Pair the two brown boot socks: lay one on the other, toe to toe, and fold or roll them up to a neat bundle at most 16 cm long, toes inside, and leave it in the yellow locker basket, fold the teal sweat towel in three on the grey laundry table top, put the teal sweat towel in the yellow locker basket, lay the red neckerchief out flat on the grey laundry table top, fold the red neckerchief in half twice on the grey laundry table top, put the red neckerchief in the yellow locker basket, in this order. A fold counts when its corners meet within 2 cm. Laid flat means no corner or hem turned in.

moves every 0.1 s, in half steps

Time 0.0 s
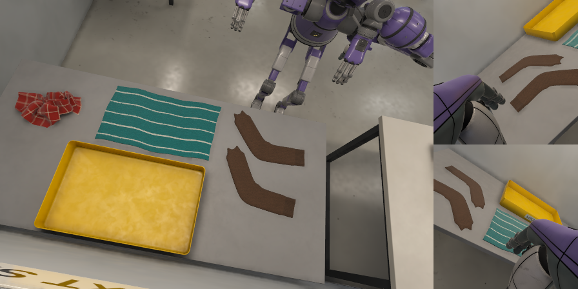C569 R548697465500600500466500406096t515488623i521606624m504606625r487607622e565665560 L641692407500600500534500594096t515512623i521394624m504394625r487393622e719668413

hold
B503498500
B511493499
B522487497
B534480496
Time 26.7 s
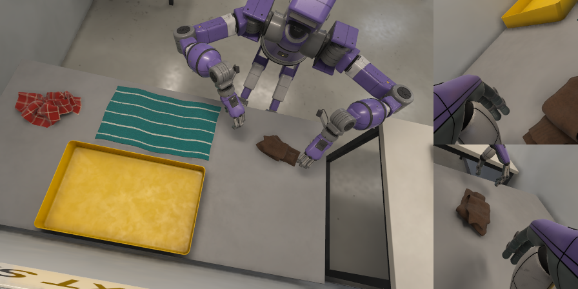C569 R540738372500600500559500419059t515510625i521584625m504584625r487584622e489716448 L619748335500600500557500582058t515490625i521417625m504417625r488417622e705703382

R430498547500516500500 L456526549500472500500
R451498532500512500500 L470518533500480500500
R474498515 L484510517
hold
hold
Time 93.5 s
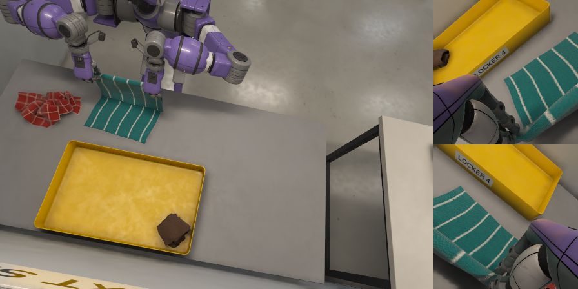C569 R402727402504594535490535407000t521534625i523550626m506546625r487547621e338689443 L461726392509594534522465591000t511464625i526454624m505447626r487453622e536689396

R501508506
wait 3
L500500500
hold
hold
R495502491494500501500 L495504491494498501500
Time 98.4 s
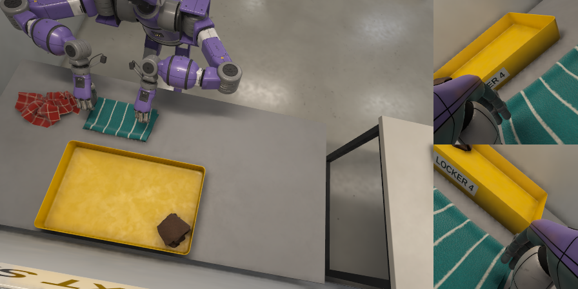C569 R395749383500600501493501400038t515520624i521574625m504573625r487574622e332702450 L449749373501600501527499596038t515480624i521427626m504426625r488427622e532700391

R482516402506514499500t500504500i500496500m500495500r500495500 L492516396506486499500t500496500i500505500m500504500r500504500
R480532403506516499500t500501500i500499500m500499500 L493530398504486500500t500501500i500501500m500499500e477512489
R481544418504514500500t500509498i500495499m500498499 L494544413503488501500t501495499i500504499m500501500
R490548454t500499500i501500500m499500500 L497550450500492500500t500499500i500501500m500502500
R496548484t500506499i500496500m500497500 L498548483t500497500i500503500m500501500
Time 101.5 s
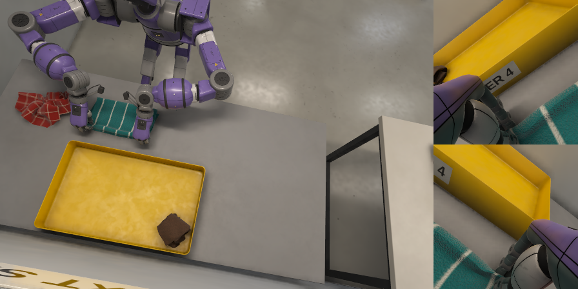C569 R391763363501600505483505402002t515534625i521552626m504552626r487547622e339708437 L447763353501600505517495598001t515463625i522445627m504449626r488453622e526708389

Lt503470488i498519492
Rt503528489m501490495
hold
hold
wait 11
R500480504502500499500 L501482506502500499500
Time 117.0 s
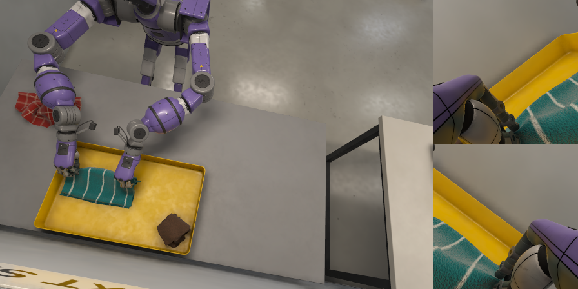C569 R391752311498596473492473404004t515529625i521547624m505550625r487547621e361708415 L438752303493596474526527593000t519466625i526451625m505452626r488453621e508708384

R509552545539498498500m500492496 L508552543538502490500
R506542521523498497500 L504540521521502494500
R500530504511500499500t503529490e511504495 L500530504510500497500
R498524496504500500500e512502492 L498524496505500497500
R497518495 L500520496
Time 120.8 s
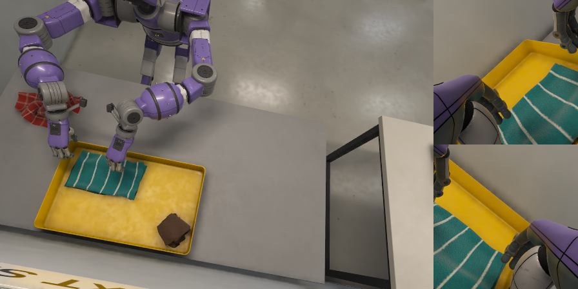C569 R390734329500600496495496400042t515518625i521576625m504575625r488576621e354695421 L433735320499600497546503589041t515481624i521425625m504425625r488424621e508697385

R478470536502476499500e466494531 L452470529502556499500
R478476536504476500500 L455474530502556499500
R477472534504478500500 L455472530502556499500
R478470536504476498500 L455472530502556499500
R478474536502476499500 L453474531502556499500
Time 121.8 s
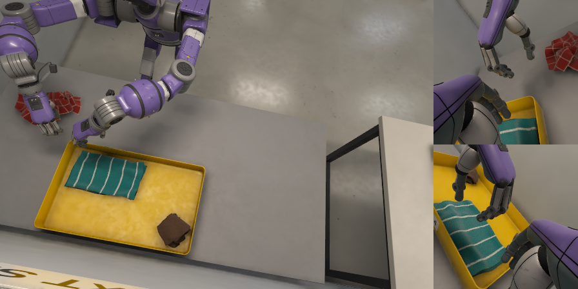C569 R380721346500600500532500405042t515518625i521576625m504575625r488576621e342694434 L412722335499600500598500520042t515481624i521425625m504425625r488424621e487695386

hold
hold
R500500500
B500498497
B500493487
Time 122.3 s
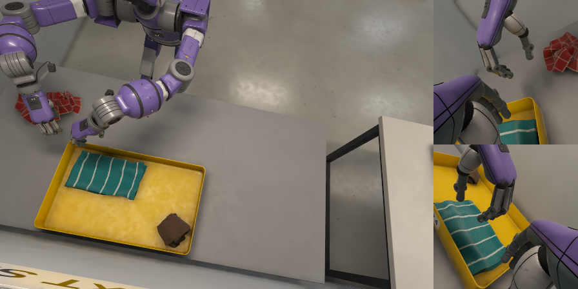C569 R379721347500600500532500405042t515518625i521576625m504575625r488576621e342694434 L411722335500600500598500519042t515481624i521425625m504425625r488424621e486694386

B500485474
B500477460
B499472451
B499469446
B499468444
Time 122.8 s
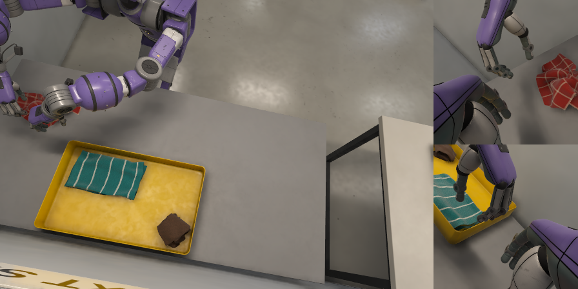C569 R342721365500600500516500401042t515518625i521576625m504575625r488576621e323694455 L372722348500600500600500503042t515481624i521425625m504425625r488424621e458694385

B499469445
B499473453
B500478462
B500485473
R502500499 B500493488
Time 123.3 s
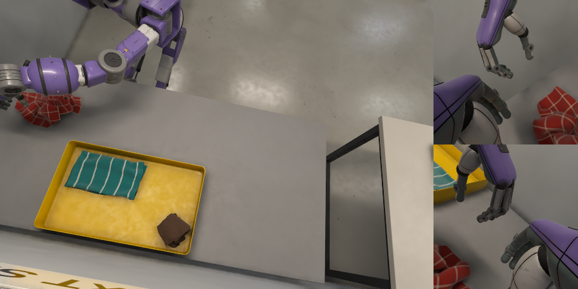C569 R313721386501600500501500400042t515518625i521576625m504575625r488576621e305694480 L339722365500600500599500488042t515481624i521425625m504425625r488424621e427694390

hold
hold
hold
hold
hold
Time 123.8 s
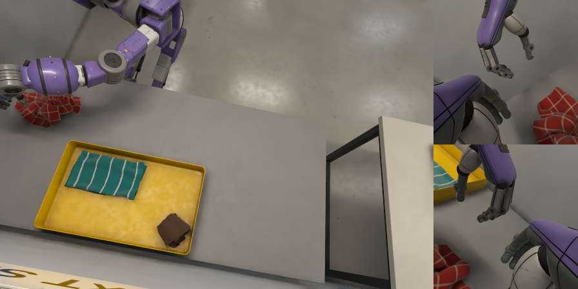C569 R313721386500600500502500400042t515518625i521576625m504575625r488576621e305694480 L340722364500600500599500488042t515481624i521425625m504425625r488424621e427694390

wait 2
Lt500501500i500499500
Lt500506501i499493501m500508496r500503499
Lt500516502i497485502m500522483r501520490
Lt500524500i495476500m501530463r502534469
Lt501520499i495478497m502520462r502530453
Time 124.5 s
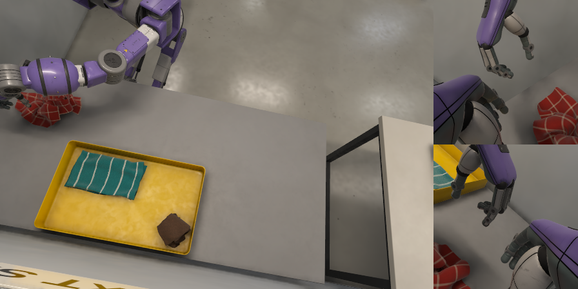C569 R313721386500600500502500400042t515518625i521576625m504575625r488576621e305694481 L340722364500600500599500488054t515497626i518408627m505448606r488446609e427694390

Lt500515497m501509472r502514460
Lt500508498m501501486r501502480
Li500497499m500501492r500501493
Lr500499496
Lm500500498
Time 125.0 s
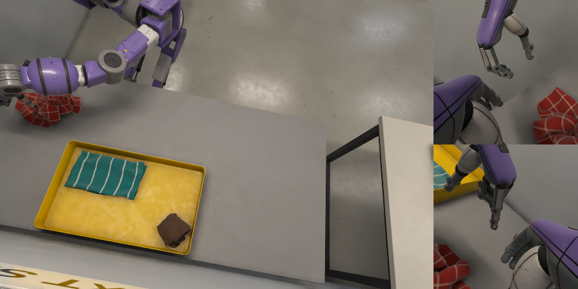C569 R313721386500600500502500400042t515518625i521576625m504575625r488576621e305694481 L340722364500600500599500488071t515512623i515395624m506456575r490461568e427694390

Rt500499500i500502501m500499499 Lr500499498
Rt500492501i499510502m501488493r500493498
Rt500481501i497518501m501475477r501474484
Rt500476499i495524498m502472459r502466464
Rt500480498m502482462r502476456
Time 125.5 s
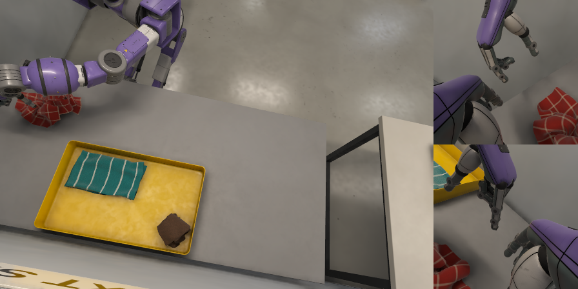C569 R313721386500600500502500400056t515501626i518595626m505549600r489549604e305694481 L340722364500600500599500488072t515512623i515395624m506456574r490460566e427694390

Rt500487497i497511497m502494475r501491463
Rm500498492r501498484
Rm500500495r500499493
Ri500501500r500500497
R500502500t500507502i500492502m500501498 L500502500t500498501i500502501
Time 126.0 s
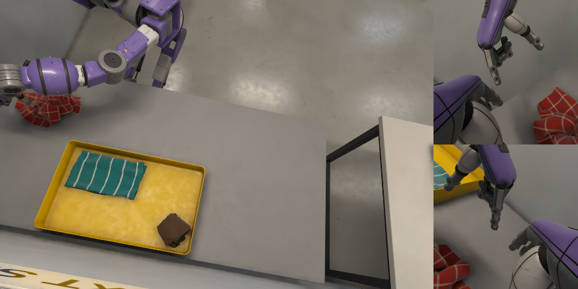C569 R313721386500600500502500400071t515488623i515606623m506543575r490540567e305694481 L340722364500600500599500488072t515512623i515395624m506456574r490460566e427694390

R498516501t500513502i500486502 L498514501t500493501i500507501
R497532504t500516501i500484501 L498530501t500488501i500511501
R497542504i500488500 L496542502t500486501i500512501
R497546504t500509500i500490500 L496546504500502500500i500513500
R497548504500502500500t500505500i500495500 L496548504i499511500
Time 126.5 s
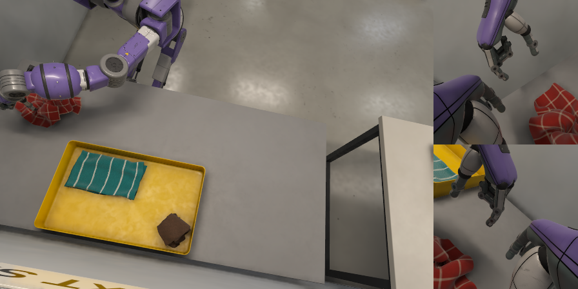C569 R313729386500600500502500400044t515506624i515585625m506543574r490540566e304698482 L339730365500600500599500488048t515496626i516410626m506456574r490460566e428699389

R496548502t500503500i500499500 L496546502t500497498i500504500
R497548504t500509500i500493500m500500499r500500498 L496546502t500497500
R496548504t500502500i500499500m500500501r500500499 L497548504500502500500t500496500i500507500m500500499r500500499
R496546504t500505500i500493500m500500499e496512511 L497544504t500499500i500501500m500501500r500499500
R496540502t500498500i500503500m500500501r500500501 L496538502t500497500i500501500m500500501r500500501
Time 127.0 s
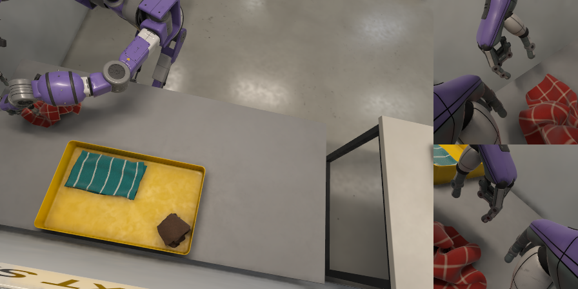C569 R312742387500600501501501400034t515513625i515580626m506543574r490540565e303703485 L338742366500600500599500487039t515492625i515419626m506456574r490460566e429707388

R498522501498502501500 L498524501t500499500i500501500m500500501r500500501
Ri500504500 L498510501t500491500i500510499m500500498r500500498
R500500500500500500500 Lt500498500i500499500m500500499r500500499
hold
Lm500500501r500500501
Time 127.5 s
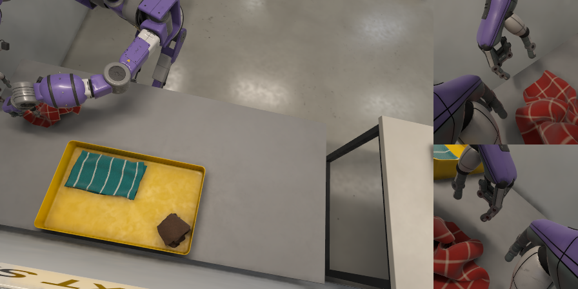C569 R312745387500600500500500400037t515511625i515582626m506543575r490540566e303704485 L338745366500600500599500487033t515487625i515421625m506457573r490460565e429708388

R500502500 L500502500
R500516500 L500514500
R500534500 L500534500499500498500
R500562500503500501500 L500560500e504522500
R500578500 L500578500499500498500
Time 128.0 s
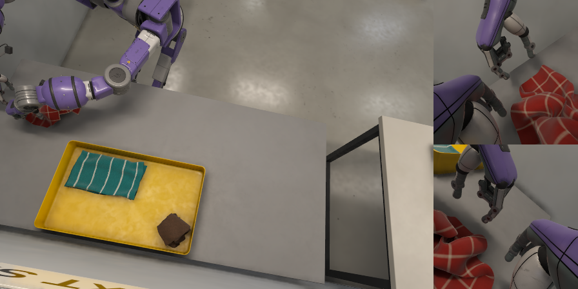C569 R312752387500600501500501400037t515511625i515582626m506543575r490540566e303706485 L338752366501600500599499486037t515489625i515417626m506457574r490459566e429711388

R501576502 L502576499
R500560500 L500560500
R500540500500500500500m500500499 L500538500
R500526500 L500526500
R500512500
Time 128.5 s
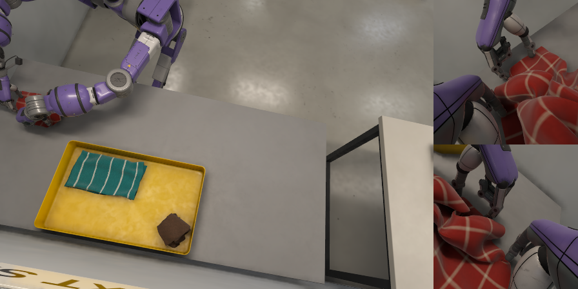C569 R312766387500600501500501400037t515511625i515582625m506544574r490540566e303712485 L338766366501600500599499486037t515489625i515417626m506457574r490459566e429718389

L500508500
L499508498501500497500
Rt500501500
hold
L502508499
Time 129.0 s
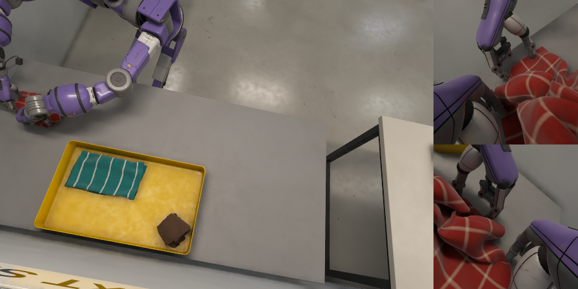C569 R312766387500600501500501400037t515511625i515582625m506543574r490540566e303712485 L338766366501600500599499486037t515489625i515418625m506457574r490459566e428718389

Rt500502500i500497500 Lt500497500i500503500
Rt500504500i500495500 Lt500495500i500505500
R500510500 L502510499t500494500
Rt500504500 Li500505500
Rt500504500i500495500 L502512499t500496500i500505500
R498512501i501495500 Lt500496500i500505500
Rt501504500i501495500 Lt500496500i500505500
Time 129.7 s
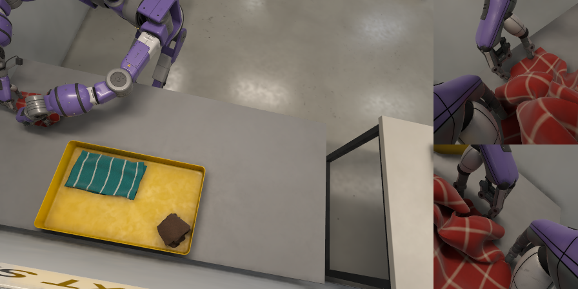C569 R312766387500600501500501400032t515514625i515579626m506543574r490540566e303712485 L338766366501600500599499486030t515484625i514423625m506457574r490459566e428718389

Rt501504500i501495500 Lt500496500i500505500
Rt500505500i500494500 Lt501495500i501505500
Li501506500
Rt500505500i500494500 Lt500495500
R499512503t500505500i500494500 Lt500495500i500505500
Ri501493500 L502510499t500494500i500505500
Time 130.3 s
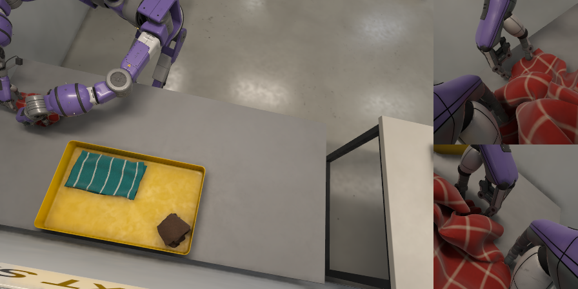C569 R312766387500600500500500400026t514518625i514576626m506543574r490540566e303713485 L338766366501600500599499487022t515480625i515428625m506457574r490459566e428718389

Rt501505500i501493500 Li500505500
Rt501505500i501492500 L501512497t500494500i500506500
Rt500505499i500492499 Lt500494500i500506500
R499512503t500505500i500491499 Lt500494500i500506500
Rt500504500i501491499 Lt500493500i500506500
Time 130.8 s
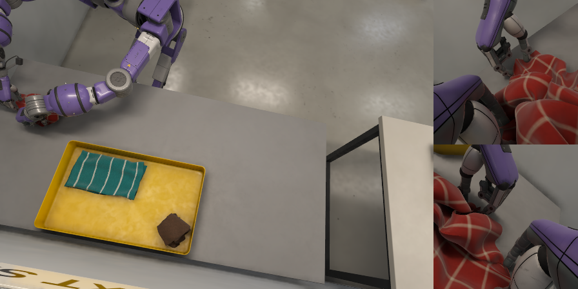C569 R312766387500600500500500400017t515525624i514570626m506543574r490540566e303713485 L338766366501600500599499487012t515473625i515435626m506457574r490459566e428718389

Rt500504500 L502510499t501494500i501506500
R498512501t500504500i501494500 Lt501493499i501506500
Rt500505500i500495500 Lt501493499i501506500
Ri500495500 Lt500494500i500506500
Rt500505500i500494500 L502512499t500496500i501506500
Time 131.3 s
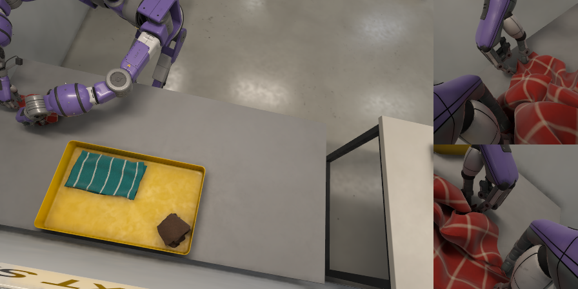C569 R312766387500600500500500400008t515530625i515562626m506543574r490540566e303712485 L338766366501600500599499486000t515464625i516444626m506457574r490459566e428718389

Rt500505500i501493500 Lt500495500i501507499
Rt500505500i501492500 Lt500494499i501508498
Rt500505500i501490499 Li500503499
Rt500505500i502489498 Lt501489497i502513496m500500499r500500499
Rt500505500i502489497 Lt502480492i504522491m500500497r500500497
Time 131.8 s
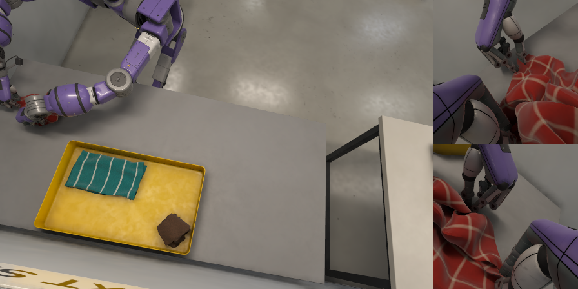C569 R312766387500600500500500400000t515537625i516554626m506543574r490540566e303713485 L338766366501600500599499487000t515463625i516446626m506457574r490459566e428718389

Rt500505500 Lt503473488i505528487
Rt500505498i501492497 Lm500500497r500500497
Rt502515494i503482493m500500498r500500498 Li505527487m500500497r500500497
Rt503523490i505474488m500500497r500500497 Lm500500497
Rt503525489i505473487m500500497 Lm500500497r500500497
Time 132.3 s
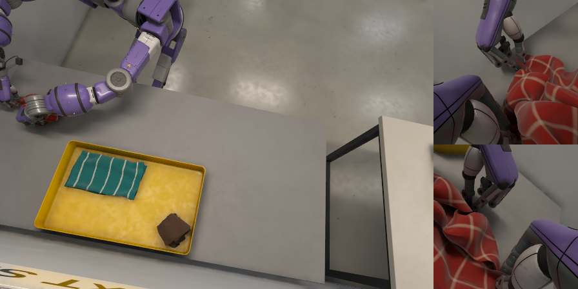C569 R312766387500600501500501400000t515538624i516552626m506543573r490540565e303712485 L338766366501600500599499487000t515462625i517448626m506457569r490459561e428718389

Rm500500497r500500497 Lm500500497
Rm500500497r500500497 Lm500500497r500499497
Rm500500497 Lm500500497
R498504501m500500497r500500497 L499502498r500499498
R498484501m500500497 L500482500m500499498r500499498
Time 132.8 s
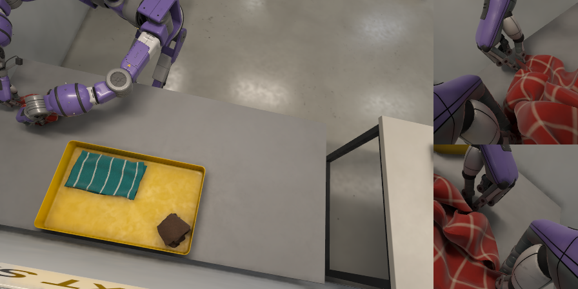C569 R312766387500600501500501400000t515538624i517551626m506544567r490540560e303712485 L338765366502600500599498486000t515462625i517448626m506456564r490458557e428718389

R500452500m500500497r500501497 L500452500
R506412499m500500497 L505412497m500499499r500499499
R520392499m500501498r500501498 L515394495499500503500
R539392498498496501500m500501498r500501499e503452492 L530392489501498506500e536452482
R558400495497494499500m500501499r500501499e505454488 L546400484503498510500e554458477
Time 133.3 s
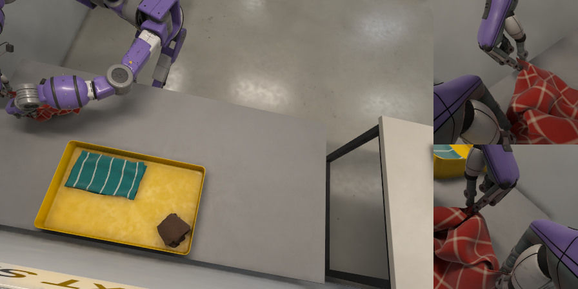C569 R316744387500600500501500400000t515538624i517551626m506544563r490542557e303704484 L341744365499600499599501487000t515462625i517448626m506455563r490457556e432708387

R574408496497494499500r500501499e508460480 L559408479502496513500
R583416496496492500500r500501499e510462479 L567416477503496514500
R585420495495492498500 L569420476503494514500
R588418496495492498500 L571420475503494514500
R589420495495492498500 L572422475503494514500
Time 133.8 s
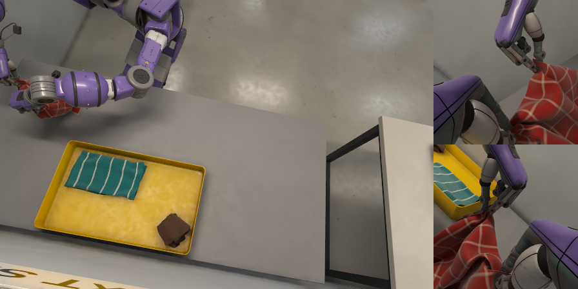C569 R337721386500600496508496400000t515538624i517551626m506545563r490543556e306694478 L358721359486599501599514492000t515462625i517448626m506455563r490457556e451702381

R588420496495492498500 L571420475503496514500
R589420495495492498500 L572420475501496515500
R587422494496492500500e533450463 L569422476501496515500e555478502
R589420493495492498500e539444462 L571420475501494515500
R586420497495492498500 L571420475500494513500
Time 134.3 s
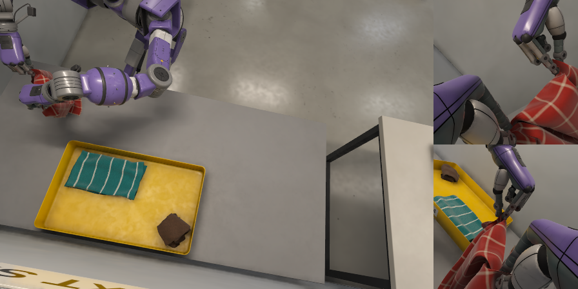C569 R358702384501600492514492401000t515538624i517551626m506545563r490543555e314681468 L375702353474596501596526496000t515462625i517448626m506455563r490457556e467697381

R586418497495490498500 L571420475500496513500
R585420495495492498500 L569422476502496513500
R589418493495492498500 L571418475501494515500
R587420494495492498500 L569420476500494513500
R585420495495492498500 L567422477500494513500
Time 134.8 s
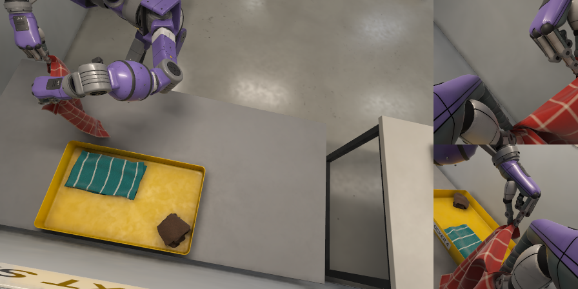C569 R384678382504599487522486404000t515538624i517551626m506545563r490543555e328669458 L395678346460592499592540501000t515462625i517448626m506455563r490457556e475691383

R577426497496494500500e564464467 L561428478499496512500e516464514
R559444497497494499500 L548446485500496509500
R538466499497496499500 L530464489
R516484501 L512484494501498502500
hold
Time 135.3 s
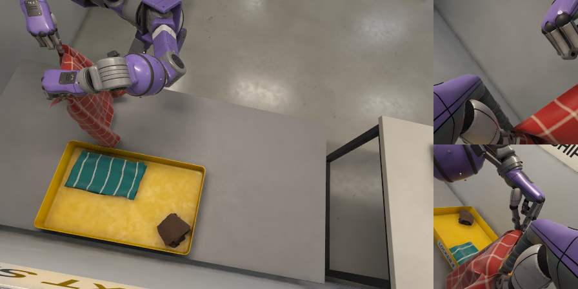C569 R398665382505599484526484405000t515538624i517551626m506545563r490543555e340662453 L405665342454589498589546504000t514462625i517448626m506455563r490457556e477684385

hold
hold
hold
R500500500
hold
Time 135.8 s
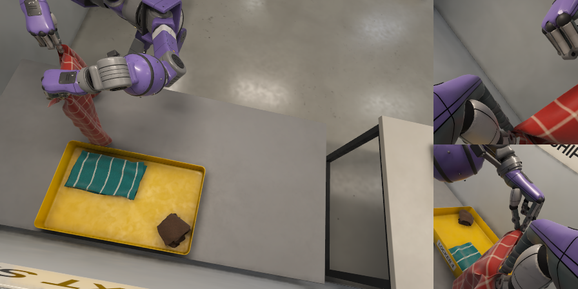C569 R398665382505599484526483405000t515538624i517551626m506545563r490543555e340662453 L405665342454589498589546504000t514462625i517448626m506455563r490457556e477685385

hold
B500502500
B499504501
B499506502
B499508502
